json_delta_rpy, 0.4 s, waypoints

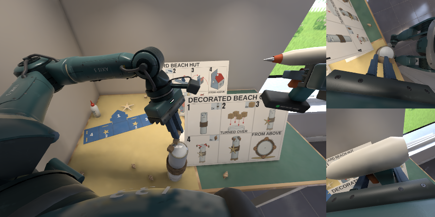R 538 -154 392, 87 24 -43, 26 -96 0, 55. L 332 102 249, -7 -43 -90, -99 14 1, 15. Base. Camera 104 36 564, 65 32 -69, 44 -90 0

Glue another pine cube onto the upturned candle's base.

{"right": {"position": {"x": -0.5, "y": 0.0, "z": 0.9}, "rotation": {"roll": 0.0, "pitch": -0.1, "yaw": 0.0}, "grip": 0.48}, "left": {"position": {"x": -0.9, "y": -3.6, "z": -5.2}, "rotation": {"roll": 0.1, "pitch": 0.0, "yaw": 0.0}, "grip": 0.11}, "base": {"forward": 0.1, "left": -0.1, "turn_left": 0.0}}
